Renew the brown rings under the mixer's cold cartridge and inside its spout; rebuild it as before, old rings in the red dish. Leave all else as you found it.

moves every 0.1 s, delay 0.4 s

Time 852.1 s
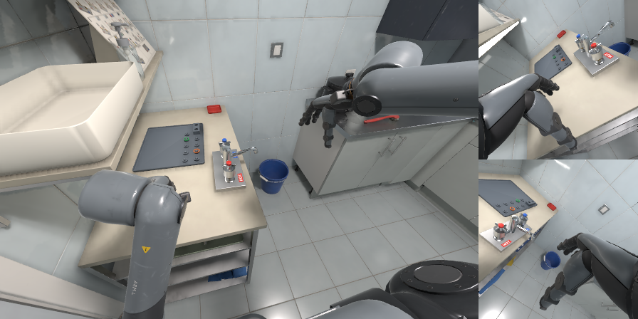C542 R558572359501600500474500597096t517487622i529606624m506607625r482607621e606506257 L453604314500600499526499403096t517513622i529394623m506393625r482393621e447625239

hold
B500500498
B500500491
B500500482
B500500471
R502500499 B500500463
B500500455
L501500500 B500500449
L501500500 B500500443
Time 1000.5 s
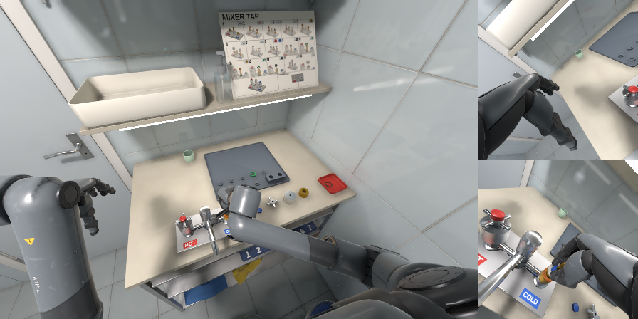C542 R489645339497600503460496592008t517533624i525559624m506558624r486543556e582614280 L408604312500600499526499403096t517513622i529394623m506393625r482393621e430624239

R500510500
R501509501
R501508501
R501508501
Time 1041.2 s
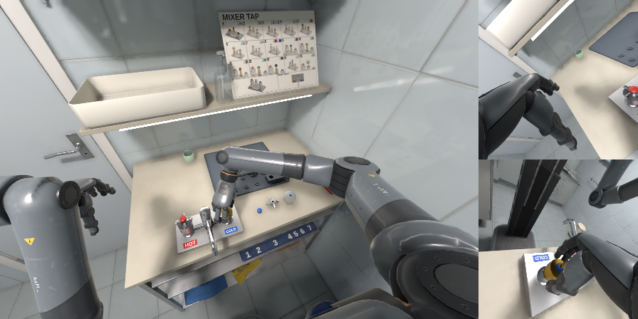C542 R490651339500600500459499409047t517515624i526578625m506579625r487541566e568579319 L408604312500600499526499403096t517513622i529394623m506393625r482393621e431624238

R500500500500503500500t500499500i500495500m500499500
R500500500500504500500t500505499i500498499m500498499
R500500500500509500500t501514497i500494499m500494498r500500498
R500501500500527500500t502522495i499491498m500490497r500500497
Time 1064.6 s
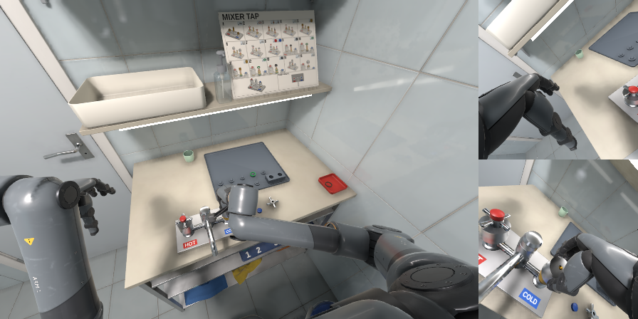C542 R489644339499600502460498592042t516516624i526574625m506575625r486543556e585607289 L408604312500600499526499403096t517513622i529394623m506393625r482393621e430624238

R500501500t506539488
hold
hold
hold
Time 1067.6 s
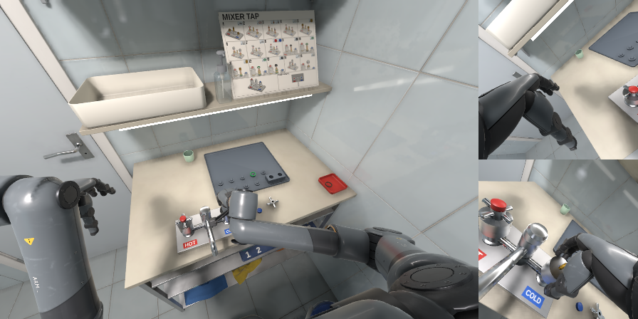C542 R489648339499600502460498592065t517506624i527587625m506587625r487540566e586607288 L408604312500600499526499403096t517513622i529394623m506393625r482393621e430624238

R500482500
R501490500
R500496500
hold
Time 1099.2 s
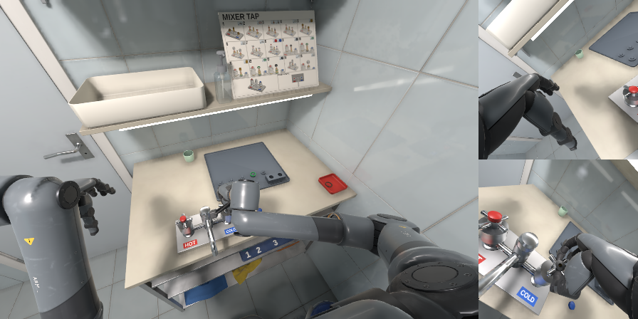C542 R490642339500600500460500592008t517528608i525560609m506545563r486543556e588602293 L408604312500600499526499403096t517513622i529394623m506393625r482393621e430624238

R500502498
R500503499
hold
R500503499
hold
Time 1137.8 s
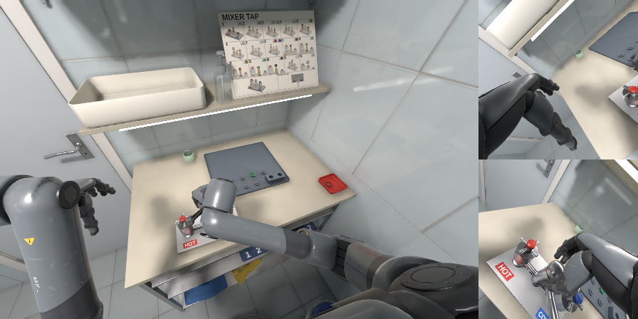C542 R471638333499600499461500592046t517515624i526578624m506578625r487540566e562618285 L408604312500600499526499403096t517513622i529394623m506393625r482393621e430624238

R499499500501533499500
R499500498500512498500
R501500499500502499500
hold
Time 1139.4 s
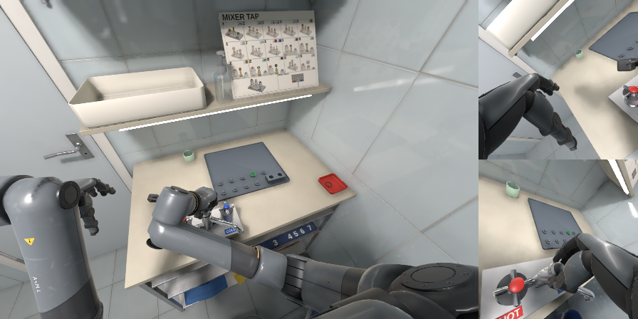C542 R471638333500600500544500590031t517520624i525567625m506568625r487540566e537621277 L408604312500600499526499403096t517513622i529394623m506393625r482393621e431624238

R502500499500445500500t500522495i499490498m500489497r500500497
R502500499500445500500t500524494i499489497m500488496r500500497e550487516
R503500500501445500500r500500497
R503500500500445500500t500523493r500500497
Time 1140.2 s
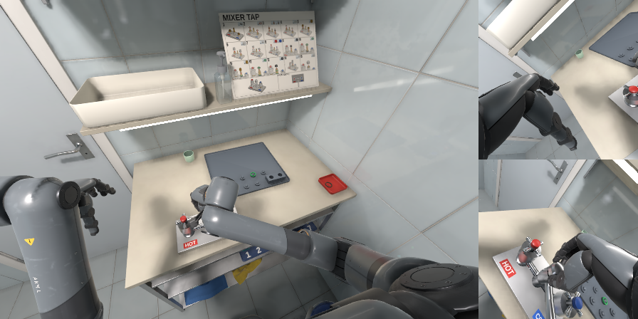C542 R471638332501600500420501560027t518524623i525566625m506568624r487540560e571614289 L408604312500600500526499403096t517513622i529394623m506393625r482393621e431624238

R502500502499445500500
R502500503500445500500t500521494m500486495r500501499
R501500503500445500500
R501500502500445499500
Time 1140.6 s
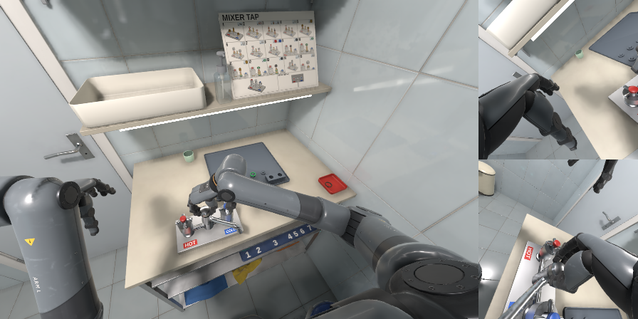C542 R471638332500600500402500482026t518524623i525566625m506568625r487541558e574601303 L408604312500600500526500403096t517513622i529394623m506393625r482393621e430624238

R500500502500447499500
R500500502500465500500
R499500501500487500500
hold
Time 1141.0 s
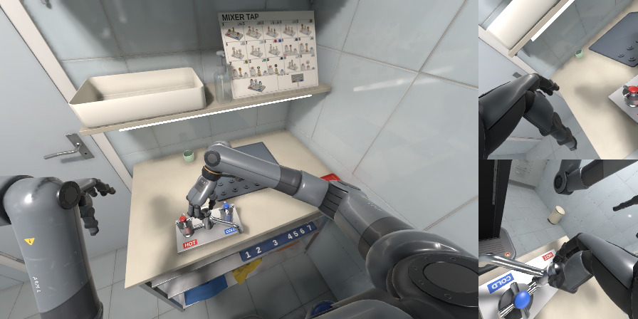C542 R472638332500600500447500416026t517524623i525566625m506568625r487542557e559591314 L408604312500600500526500403096t517513622i529394623m506393625r482393621e430624238

hold
Rt500518495i499491497m500489496r500501500
R499500501500501499500t500507499i500497499m500496499
Rt500499500i500501500m500501500r500499500
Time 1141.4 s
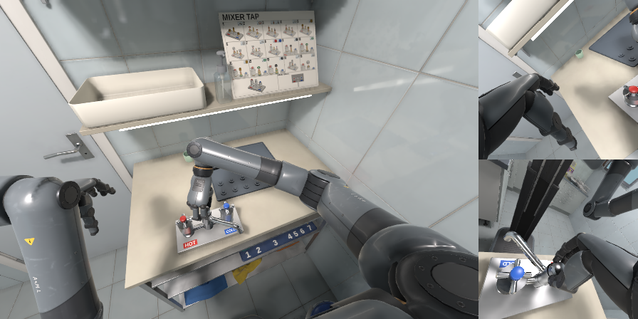C542 R472638332500600500475500403027t517524623i525566624m506568624r487542557e551588317 L408604312500600499526499403096t517513622i529394623m506393625r482393621e430624238

R499500501500502500500t500499500i500501500m500501500r500499500
R499501501500505500500t500499500i500502500m500502500
R500501500500510500500t500498500i500502500m500502500
R500500500500527500500t500495500i501506500m500504500r500500501
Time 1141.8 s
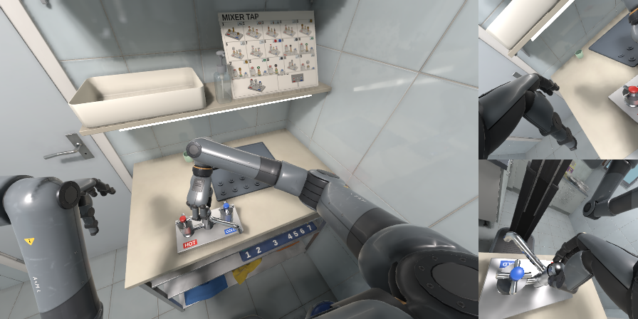C542 R472638332500600500474500403029t517522624i525567624m506569625r486543557e551588317 L408604312500600499526499403096t517513622i529394623m506393625r482393621e430624238

R499500500500545500500t500493500i501510500m500507500r500499505
R500500499500553500500t500496500r500498506
R501499499500555501500i500504500m500503500r500498506
R500499499500555501500r500500505
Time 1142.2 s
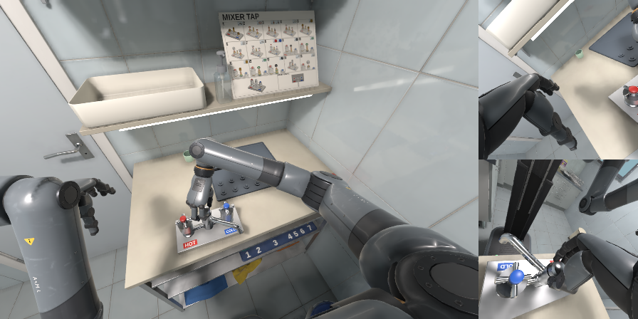C542 R472638332500600500454500411035t517520623i526570625m506572625r487542557e557590315 L408604312500600499526499403096t517513622i529394623m506393625r482393621e431624238

R499500499500555500500i500499500e525523471
R498500499500555500500
R498500500500555501500r500500501e500531467
R498500500501555501500
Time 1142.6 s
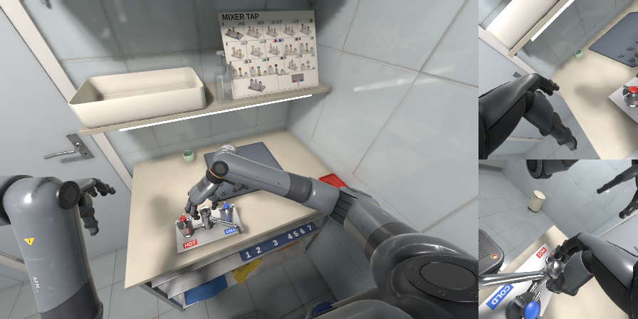C542 R471638333501600500404500472046t517516623i526578625m506578625r487540564e573598306 L408604312500600499526499403096t517513622i529394623m506393625r482393621e430624238

R499500500501556500500t499500500
R499499500501556500500
R498500501500555499500
R498500501500555499500
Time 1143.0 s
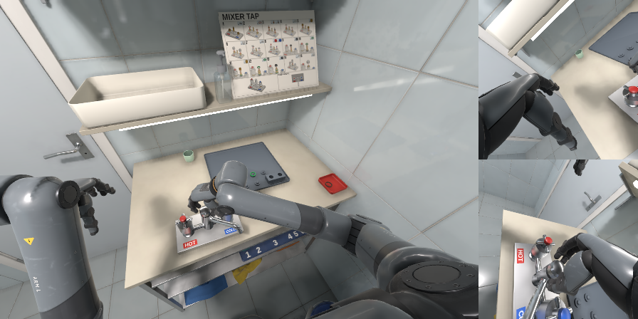C542 R471638332500600499415500552045t517516623i526577625m506578625r487540566e574610292 L408603312500600499526499403096t517513622i529394623m506393625r482393621e430624238

R499500501500555499500
R500500500500554499500
R500499500500551499500
R499499499500533499500e462497488
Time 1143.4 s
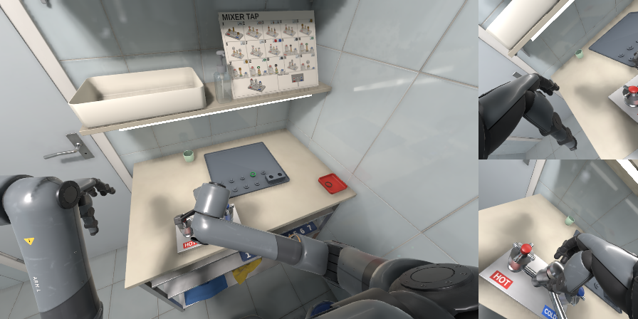C542 R471637333499600499481501598045t516516623i526577625m506578625r487540566e556620283 L408604312500600499526499403096t517513622i529394623m506393625r482393621e430624238

R499500499500512498500
hold
hold
Rt500502500i500498500m500497500
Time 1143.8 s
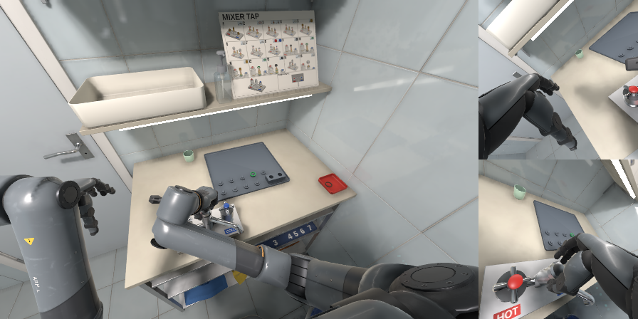C542 R471637333499600500547501588045t516516623i526577625m506578625r487540566e536621277 L408604312500600499526499403096t517513622i529394623m506393625r482393621e431624238

Rt500505500i500495500m500495500
R499500500500499500500m500495500
R500500500t500504500i500495500m500495500
R501500500500498500500t500504500i500495500m500494500
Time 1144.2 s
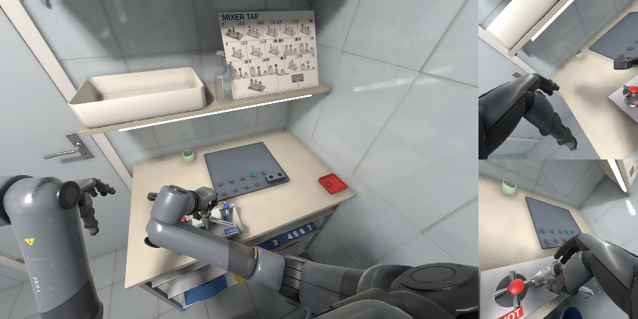C542 R471637333500600500549500587044t516516623i526577625m506577625r487540566e535620276 L408604312500600499526499403096t517513622i529394623m506393625r482393621e430624238

R501500500500497500500t500504500i500495500m500494500
R500500500500496500500t500499500i500495500m500499500
R500500499500491500500i500495500
R501500499500473500500i500497500
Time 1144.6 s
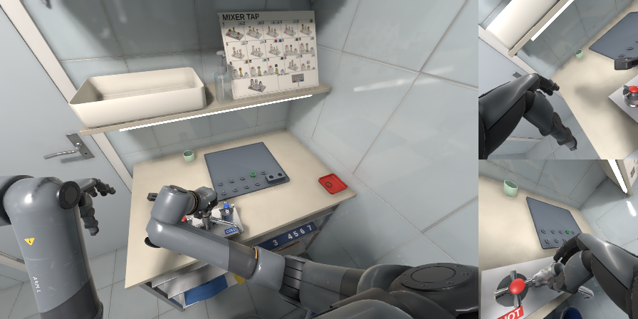C542 R471637333500600500547500588033t517521624i526571625m506570625r487540566e535621277 L408604312500600499526499403096t517513622i529394623m506393625r482393621e431624238

R501500499500455500500t501510499i500496499m500494498r500500499e548502511
R501500499501447501500t501518497i499493498m500490497r500500497e557496518
R501500499500445501500t502526493i499489496m500488495
R502500499500445500500t501524493m500489496r500500497
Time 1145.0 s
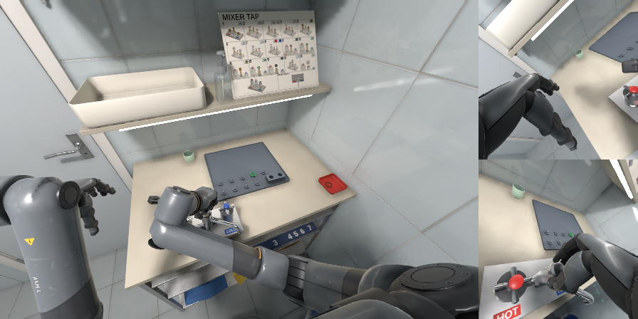C542 R471638333500600500528500596032t517520624i525567625m506570625r487540566e542621277 L408604312500600499526499403096t517513622i529394623m506393625r482393621e431624238

R502500500500445500500t501524493i499487496m500487495r500500497e545479521
R502500500500445500500m500487496r500500497
R503500500500445501500r500500497
R503500501500445501500
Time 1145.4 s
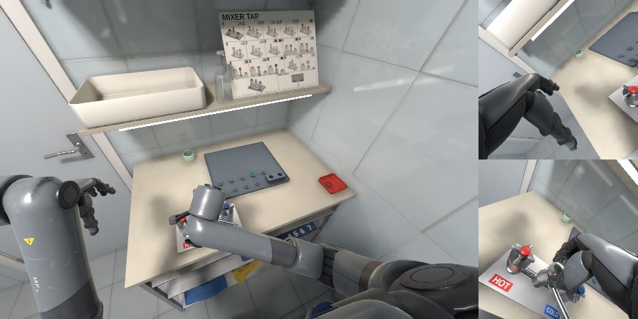C542 R470637332500600500449500586027t518523623i525566624m506568624r487540563e564618285 L408604312500600499526499403096t517513622i529394623m506393625r482393621e430624238

R502500501500445500500m500486495r500501497
R502500501499445500500e490472532
R502500502499446500500
R502500502500445500500r500501499
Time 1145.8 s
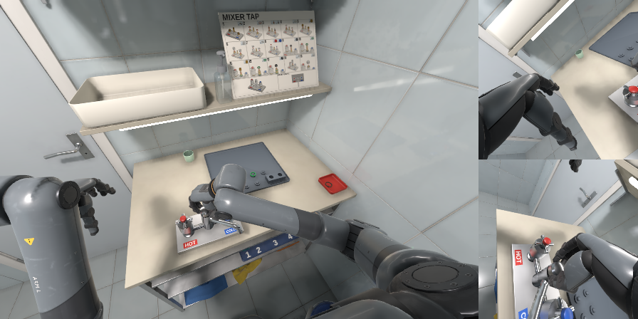C542 R471638332500600501402500521027t517523623i525567625m506568625r487540560e576605297 L408604312500600499526499403096t517513622i529394623m506393625r482393621e430624238

R502500502500445500500
R501500502499445499500
R500500502500448499500e455477518
R500500501500468499500
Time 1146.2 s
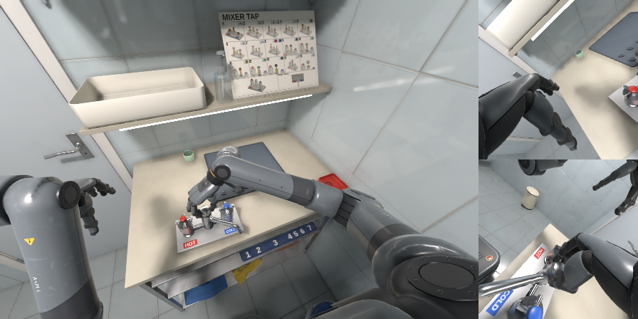C542 R471637332500600501418500442027t517523623i525566624m506568625r487542557e568594310 L408604312500600499526500403096t517513622i529394623m506393625r482393621e430624238

R500500501500489499500
hold
R500500501500499500500
hold
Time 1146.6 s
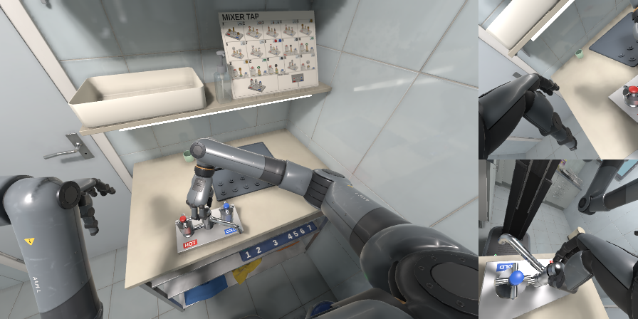C542 R472638332500600500473500404027t517523623i525566624m506568625r487542557e553587317 L408604312500600499526499403096t517513622i529394623m506393625r482393621e431624238

hold
R500500500500501500500t500518496i499491498m500490497
Rt500506499i500497499m500496499
R500500501500501500500t500499500i500501500m500501500
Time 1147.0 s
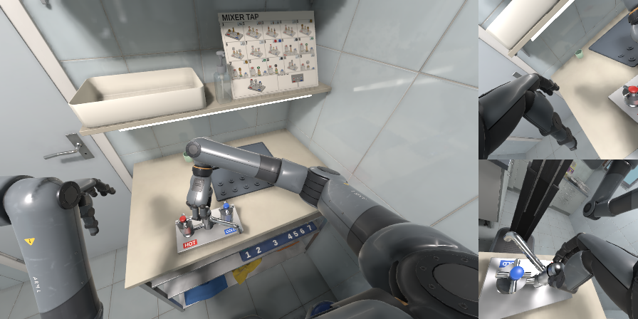C542 R472638332500600500475500403027t517523623i525566624m506568625r487542557e551586318 L408604312500600499526499403096t517513622i529394623m506393625r482393621e430624238

R500501501500502500500i500501500m500501500
R500501500500505500500t500499500i500502500m500502500
R500500500500510500500t500498500i500502500m500502500
R500500500500527500500t500495500i501507500m500506500r500499501
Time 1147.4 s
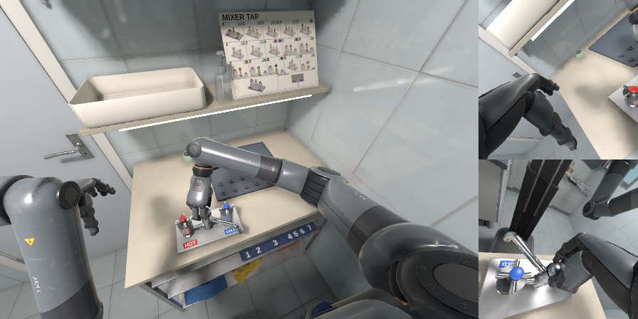C542 R472637332500600500474500403030t517522624i525567625m506569625r487542557e552586317 L408604312500600499526499403096t517513622i529394623m506393625r482393621e430624238

R500500499500545500500t500494500i501509500m500507500r500499505
R500500499500553500500t500496500r500499505
R500500499500555500500t500499500i500503500m500502499r500499506
R499499499500555500500r500499505
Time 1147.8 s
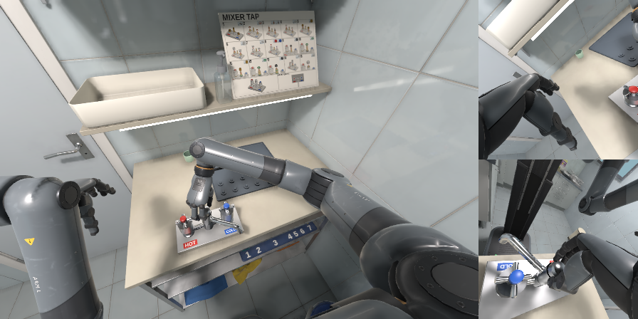C542 R472638332500600500454500411036t517519624i526571625m506572625r487542557e558589316 L408604312500600499526499403096t517513622i529394623m506393625r482393621e431624238

R498500499500555501500
R498500499500555501500r500500502e516525471
R498499500500555501500
R498499500501555501500r500500501
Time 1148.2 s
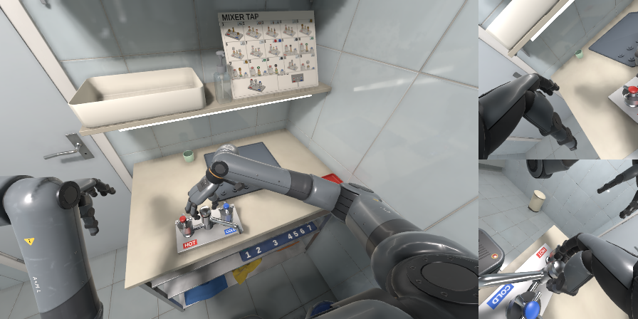C542 R471638333501600500404501472045t517516624i526578625m506577624r487540564e574595308 L408604312500600499526499403096t517513622i529394623m506393625r482393621e430624238

R499500500501556500500
R499500500500556500500
R498500501500556500500
R498500501501555499500
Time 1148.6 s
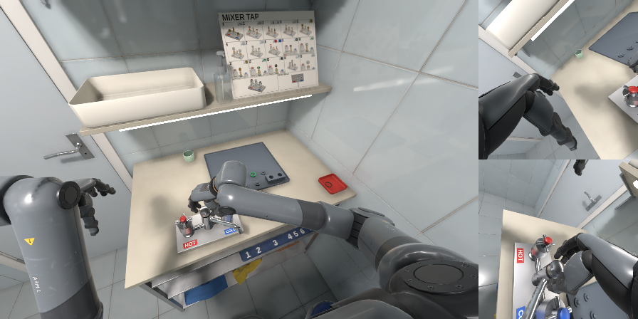C542 R471638333500600499414501552045t517516624i526578625m506577624r487540566e576607295 L408604312500600499526499403096t517513622i529394623m506393625r482393621e430624238

R499500500501553499500
R499499500501546499500
R499499500500537499500
R500499500500532500500e461502485
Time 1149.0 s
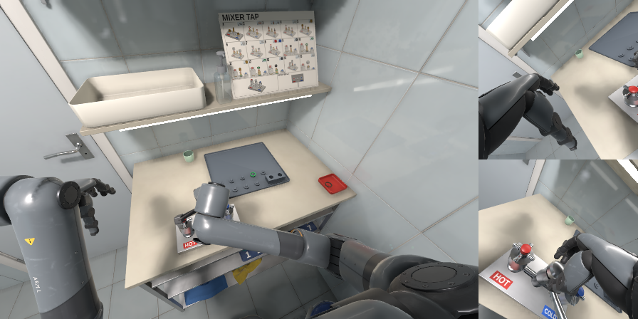C542 R471638333499600499481501598045t517516624i526578625m506577624r487540567e558618286 L408604312500600499526499403096t517513622i529394623m506393625r482393621e431624238

R500500500500524500500e464504476
R500501499500512499500
R500500499
hold
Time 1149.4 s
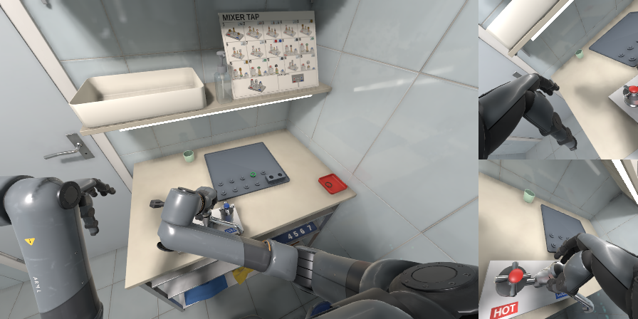C542 R471637333499600500540500592045t517516624i526578625m506577624r487540567e540620280 L408604312500600499526499403096t517513622i529394623m506393625r482393621e431624238

hold
R500500500500499500500t500505500i500495500m500496500
hold
R500500499500499500500t500505500i500495500m500496500
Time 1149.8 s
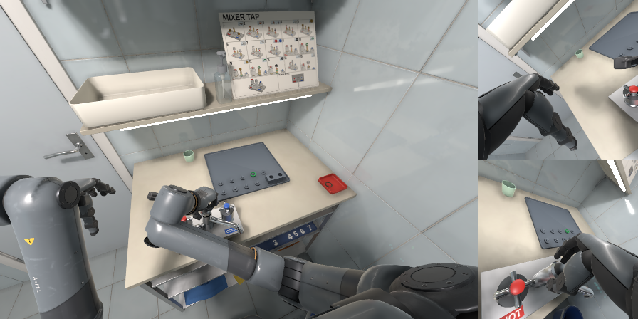C542 R471637333500600500549500587045t517516624i526578625m506577624r487540567e535621276 L408604312500600499526499403096t517513622i529394623m506393625r482393621e431624238

R500500500500498500500t500504500i499495500m500496500
R500500500500498500500t500504500i499495500m500496500e504500505
R501500500500497500500t500499500i499494500m500496500e506499507
R501500500500496500500i499494500m500499500e507499505
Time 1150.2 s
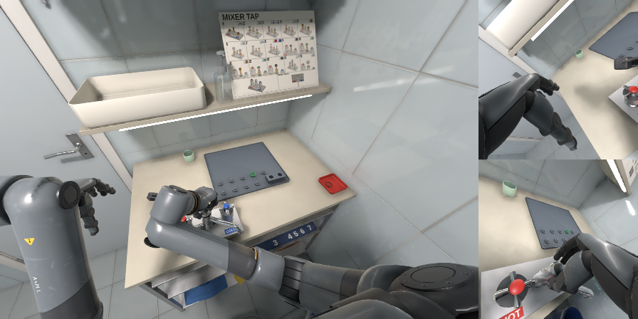C542 R471637333500600500548500588036t517520624i526573625m506573624r487540567e535621276 L408604312500600499526499403096t517513622i529394623m506393625r482393621e431624238

R500500500500491500500t500505499i500498499m500499500
R500500499500473500500t501515497i500495498m500495498r500500498
R501500499500455500500t501519496i499493498m500493498r500500497
R502500499500447500500t501519496i499491498m500492498r500500497e554497513
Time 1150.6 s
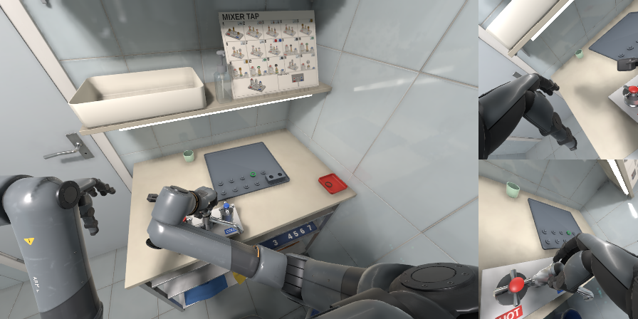C542 R471637333500600500544500590031t517520624i525567625m506570624r487540567e537620278 L408604312500600499526499403096t517513622i529394623m506393625r482393621e431624238

R503500500500445500500t501520495i499490497m500491497r500500497
R503500500500445500500t501522494i499489497m500490497r500500497
R503500501500445500500m500490496r500500497
R503500501500445500500r500500497e538474525
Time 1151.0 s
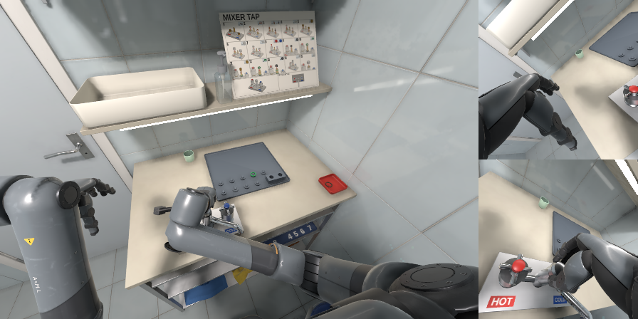C542 R470637333500600500488500599027t518524623i525566625m506569624r487540564e554620282 L408604312500600499526499403096t517513622i529394623m506393625r482393621e431624239

R503500501500445501500t500522494r500500497
R503500501500445501500
R502500502500445500500
R502501502500445500500t500521494r500501499e490471532
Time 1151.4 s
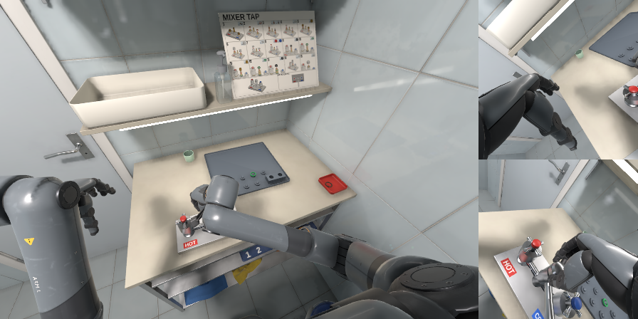C542 R471637332501600500419501558026t518524623i525566624m506569624r487540560e572612291 L408604312500600500526500403096t517513622i529394623m506393625r482393621e431624239

R502500503499445500500
R501500503499445500500
R501500503500445500500r500501499
R500500502500445500500
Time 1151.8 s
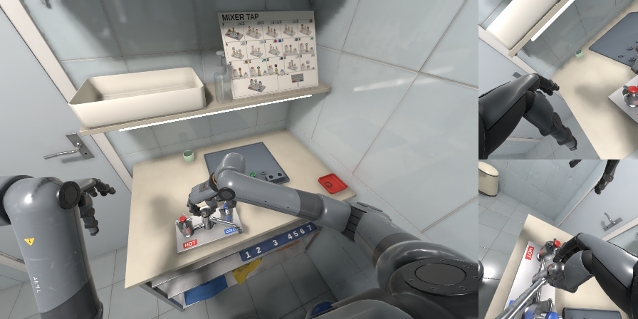C542 R471637332501600501402501480026t517525623i525566624m506569624r487540558e574599305 L408604312500600500526500403096t517513622i529394623m506393625r482393621e430624238

R500500502500449500500
R499500501499468500500
R499500500499488500500
R499500500
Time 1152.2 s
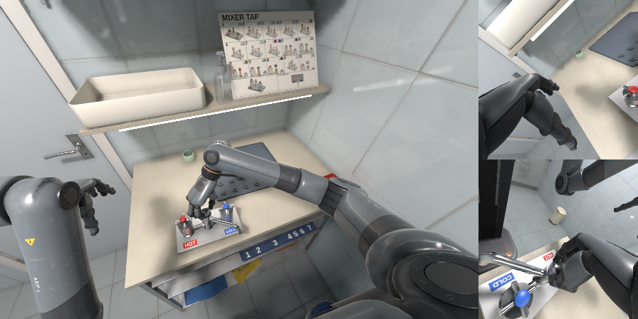C542 R472637332500600501448501414026t517525623i525566624m506569624r487542557e559590315 L408604312500600499526499403096t517513622i529394623m506393625r482393621e430624238

hold
Rt501516496i499492498m500492498r500501500
Rt500505499i500497499m500497499
Rt500499500i500501500m500501500r500499500
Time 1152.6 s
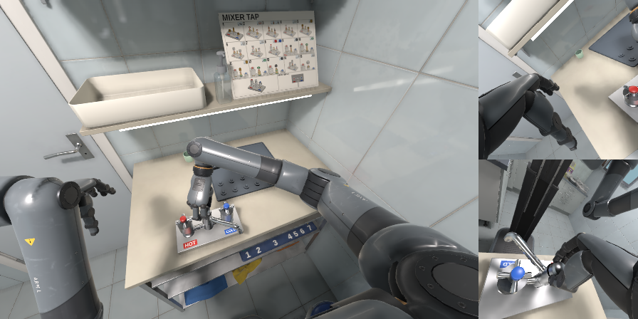C542 R472637332500600499475499403026t517525623i525566624m506569624r487542557e551587317 L408604312500600499526499403096t517513622i529394623m506393625r482393621e430624238

R499501500500501500500t500499500i500501500m500501500r500499500
R499501500500503500500t500499500i500502500m500502500
R499500500500505500500t500498500i500502500m500502500
R499500500500509500500t500495500i501507500m500506500r500500502
R500500500500527500500t499493500i501509500m500506500r500499505
R500500500500545500500i501507500m500504500r500498506
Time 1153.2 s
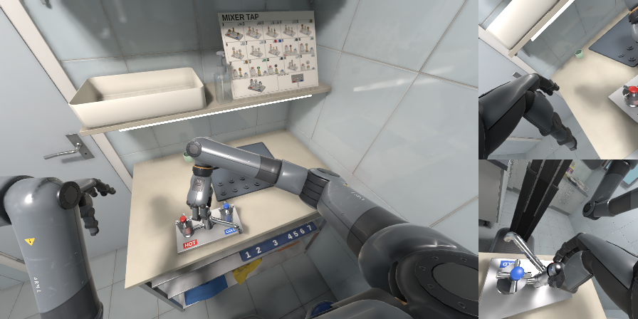C542 R472637332500600500473500404031t517522624i525568625m506571624r487542557e552588317 L408604312500600499526499403096t517513622i529394623m506393625r482393621e430624238

R501500499500553500500t500498500r500499506
R501499499500555500500r500500505
R500499499500556501500
R498500499500555501500e526522472
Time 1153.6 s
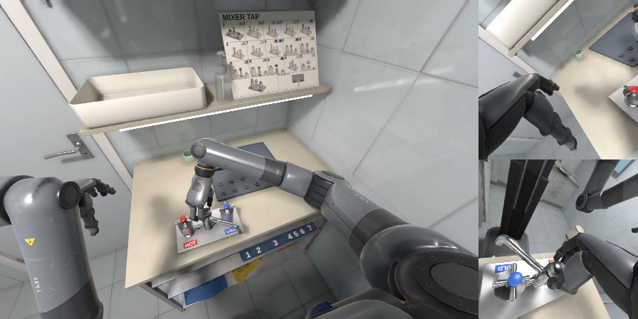C542 R472638332500600500446500416043t517517624i526576625m506577624r487541560e562591314 L409604312500600499526499403096t517513622i529394623m506393625r482393621e431624238

R498500499500555500500
R498499500500555500500e500531469
R499499501501555501500
R499500501501556500500
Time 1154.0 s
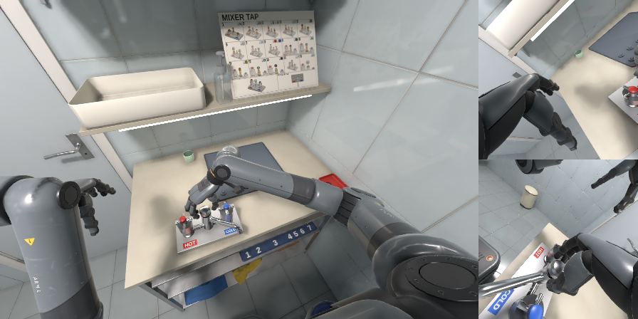C542 R471637332501600500402500483045t517516624i526578625m506577624r487540566e576599303 L408604312500600499526499403096t517513622i529394623m506393625r482393621e430624238

R499500501501556500500
R499500501501555500500
R499500501500555499500
R499500500500554499500
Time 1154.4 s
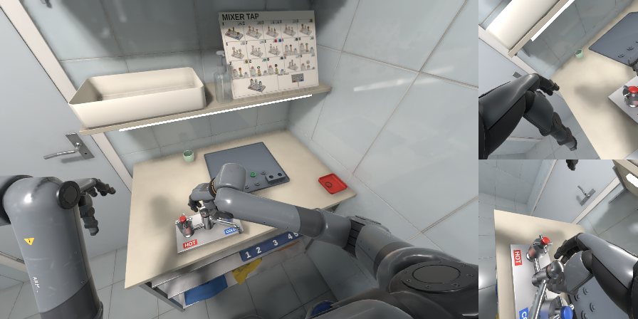C542 R471637333500600499420500560045t517516624i526578625m506577624r487540566e572612291 L408604312500600499526499403096t517513622i529394623m506393625r482393621e430624238

R499500499501547499500e452504491
R499499500500539499500
R500499501500534499500e457501483
R500500500500523499500e466502479
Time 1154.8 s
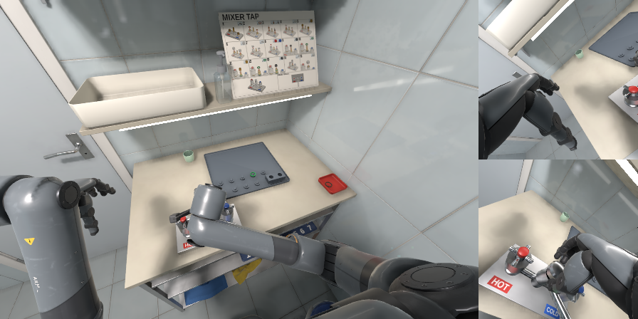C542 R471637333499600499491501600045t517516624i526578625m506577624r487540566e552620283 L408604312500600499526499403096t517513622i529394623m506393625r482393621e430624238

hold
hold
hold
R501500501500500500500
